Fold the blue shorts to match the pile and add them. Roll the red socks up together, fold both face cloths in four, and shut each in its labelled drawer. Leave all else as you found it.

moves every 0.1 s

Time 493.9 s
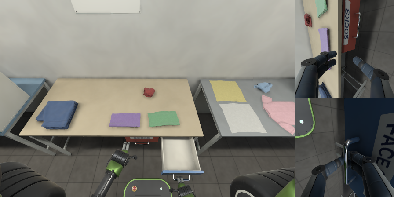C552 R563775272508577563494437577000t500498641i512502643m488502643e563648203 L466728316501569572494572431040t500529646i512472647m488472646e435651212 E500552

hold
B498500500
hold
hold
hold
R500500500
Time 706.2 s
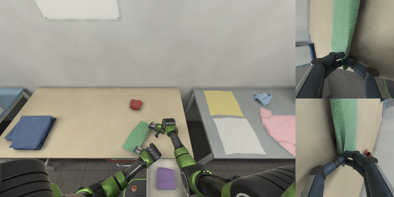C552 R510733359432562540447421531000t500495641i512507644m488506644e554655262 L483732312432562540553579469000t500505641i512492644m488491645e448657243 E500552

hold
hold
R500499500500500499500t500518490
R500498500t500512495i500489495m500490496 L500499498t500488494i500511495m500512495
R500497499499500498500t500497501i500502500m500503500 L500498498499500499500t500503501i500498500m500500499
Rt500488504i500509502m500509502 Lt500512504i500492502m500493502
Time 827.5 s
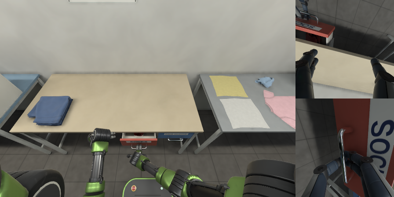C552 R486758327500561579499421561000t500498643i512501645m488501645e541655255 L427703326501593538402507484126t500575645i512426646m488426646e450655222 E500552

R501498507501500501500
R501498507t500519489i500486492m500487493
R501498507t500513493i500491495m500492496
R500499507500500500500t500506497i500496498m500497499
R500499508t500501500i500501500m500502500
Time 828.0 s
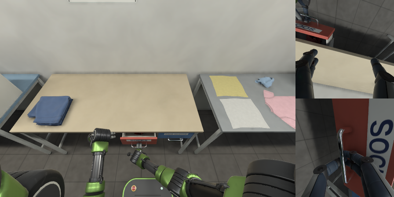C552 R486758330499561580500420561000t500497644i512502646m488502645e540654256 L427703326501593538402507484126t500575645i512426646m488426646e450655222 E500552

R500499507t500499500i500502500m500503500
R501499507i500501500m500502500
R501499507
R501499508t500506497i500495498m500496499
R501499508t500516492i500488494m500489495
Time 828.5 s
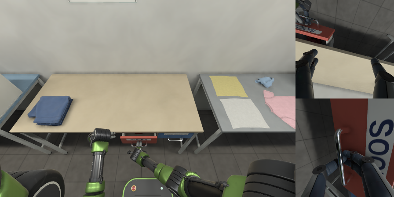C552 R486758333500561580500420561000t500496643i512503646m488503645e538654258 L427703326501593538402507484126t500575645i512426646m488426646e450655222 E500552

R500499507t500522486i500482490m500483491
R500499507
R500498507t500521487
R500498507t500520488
hold
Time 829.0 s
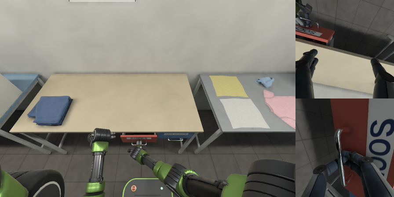C552 R486758336500561580500420561000t500498642i512500644m488501644e537653261 L427703326501593538402507484126t500575645i512426646m488426646e450655222 E500552

hold
R500498500500500500500
hold
Rt500518489i500486492m500487493
Rt500513494i500491496m500492496
R501498500t500507497i500496498m500497498
R501498502t500501500i500501501m500502501
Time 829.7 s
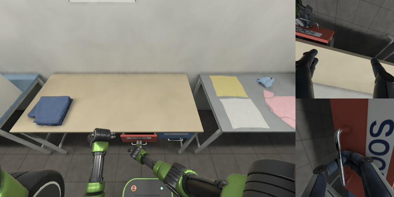C552 R486758336500560580500420560000t500497643i512501645m488502645e536652261 L427703326501593538402507484126t500575645i512426646m488426646e450655222 E500552

R501499503t500499500i500503501m500504501
R500499505t500507496i500496497m500497498
R500500505t500517490i500488493m500489494
R500500505t500522486i500483490m500484491
R500499505t500521487i500484491m500485492
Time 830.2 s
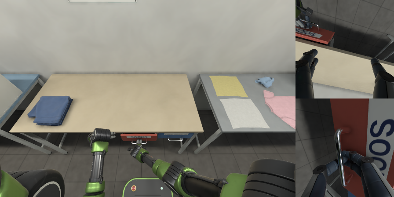C552 R486758338500560580500420560000t500499642i512500644m488501644e535652263 L427703326501593538402507484126t500575645i512426646m488426646e450655222 E500552

R500499505t500520488
R500498506i500485492
R501499506
R501499505
R500499505
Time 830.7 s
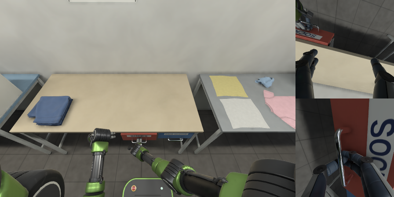C552 R486758340500560580500420560000t500499642i512500644m488500644e534651265 L427703326501593538402507484126t500575645i512426646m488426646e450655222 E500552

R500499505
R500499505
R500499505
R501499505
R501499505
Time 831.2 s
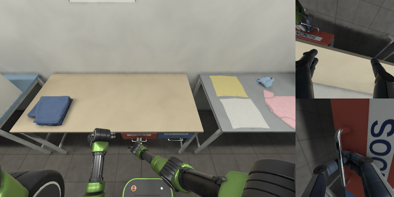C552 R486758343500560580500420560000t500499642i512500644m488500644e532650267 L427703326501593538402507484126t500575645i512426646m488426646e450655222 E500552

R501499505
R500499505
R500499505
Rm500486492
R500499502
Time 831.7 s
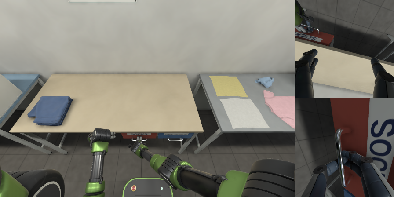C552 R486758344500560580500420560000t500499642i512500644m488500644e531649269 L427703326501593538402507484126t500575645i512426646m488426646e450655222 E500552

hold
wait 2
R500499500
R500499497t500522486i500483490m500484491
R500499495i500482490
R501498493
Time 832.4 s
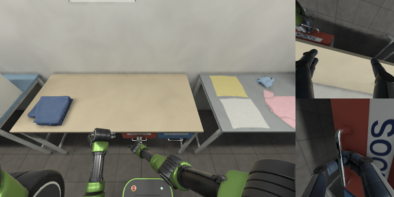C552 R486758344500560580500420560000t500500642i512500644m488500644e531649269 L427703326501593538402507484126t500575645i512426646m488426646e450655222 E500552

R501498492t500515491i500488493m500489494
R501498491t500501499i500500499m500500499
R501498492t500488503i500512502m500512502
Rt500490503i500509502m500508502
R501499496t500484503i500514502m500514502
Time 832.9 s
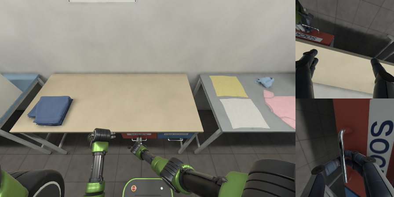C552 R486758342500560580500420560000t500492644i512507646m488508645e533650266 L427703326501593538402507484126t500575645i512426646m488426646e450655222 E500552

Rt500494501i500506501m500506501 L501500500
R500500497t500490500i500511500m500511500
Rm500507500
R501499498i500506500
hold
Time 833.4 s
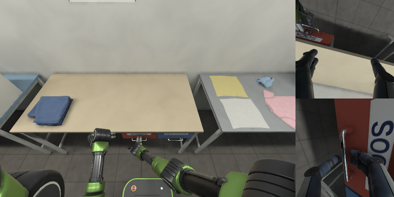C552 R486758341500561580500420561024t500479645i512520647m488520646e533651265 L427703326501593538402507484126t500575645i512426646m488426646e450655222 E500552

R501499499
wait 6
R501499499
hold
hold
hold
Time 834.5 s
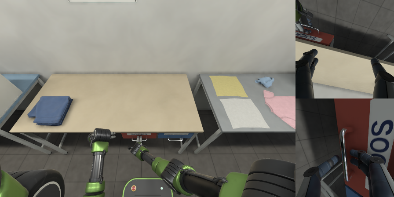C552 R486758341500561580500420561025t500478645i512521647m488521646e534651265 L427703326501593538402507484126t500575645i512426646m488426646e450655222 E500552

R501495494
R501491489501500500500
R501488484
R501487483
R501487482
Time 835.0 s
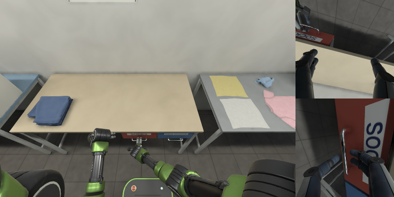C552 R486754337500560580500420560025t500478645i512521647m488521646e538653260 L427703326501593538402507484126t500575645i512426646m488426646e450655222 E500552

R501487482
R506484481500501500500
R511480479499501500500
R516477476498500500500
R518475475497500500500
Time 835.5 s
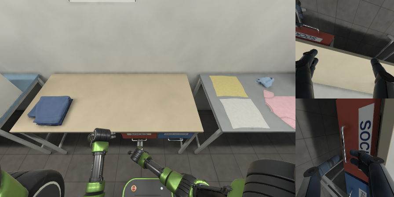C552 R490747328500562579500421562025t500478645i512521647m488521646e548656251 L427703326501593538402507484126t500575645i512426646m488426646e450655222 E500552

R519475475497500500500
R519475477497500500500t500496500i500505500m500505500
R526473481497500500500t500487500i500513500m500513500
R533471485497500500500t500480500i500520500m500521500
R539469488497500500500t500475500i500525500m500525500
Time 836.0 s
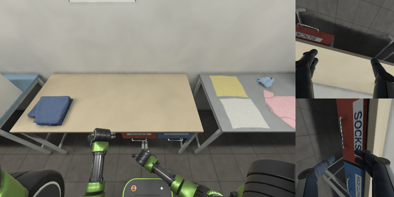C552 R498738321500565576500424565048t500466645i512532647m488532647e562657240 L427703327501593538402507484126t500575645i512426646m488426646e450655222 E500552

R542469489497500500500t500473500i500527500m500527500
R543469489497500500500t500475500i500528499m500525500
R544468490497501500500t500475499i500521500m500526499
R543468490497501500500i500514500
R544468490496501500500i500509499
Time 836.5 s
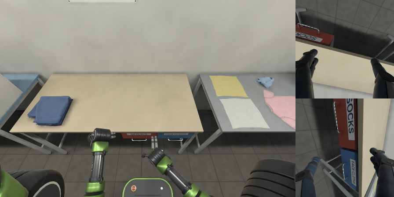C552 R516724316500569572501428569126t500426645i512571647m488573646e573655228 L427703327501593538402507484126t500575645i512426646m488426646e449655222 E500552

R548469493496500499500m500502500
R552469496496500499500
R555469498496500499500t500500501i500501500
R556468499495501500500
R557468499495501500500
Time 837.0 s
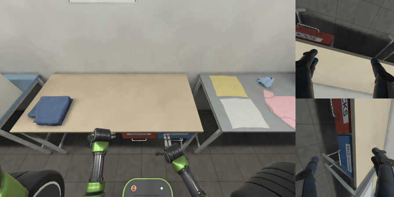C552 R535713315499573568500432573126t500425645i512574646m488574646e573651213 L427703327500593538402507484126t500575645i512426646m488426646e449655222 E500552

R554470500495501499500
R540478499
hold
hold
hold
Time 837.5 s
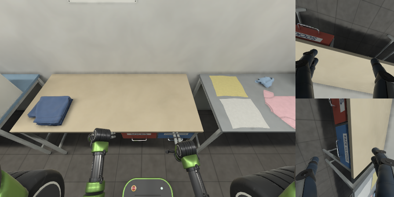C552 R550705315500576564500436576126t500425646i512574647m488574646e565650208 L427703327500593538402507484126t500575645i512426646m488426646e449655222 E500552

hold
hold
hold
hold
R500500500
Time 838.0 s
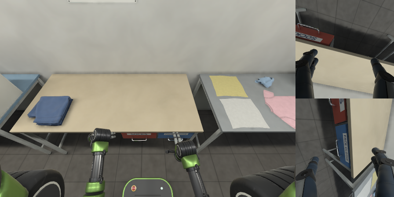C552 R550705315500576565500435576126t500425646i512574647m488574646e565650208 L427703327500593538402507484126t500575645i512426646m488426646e449655222 E500552

hold
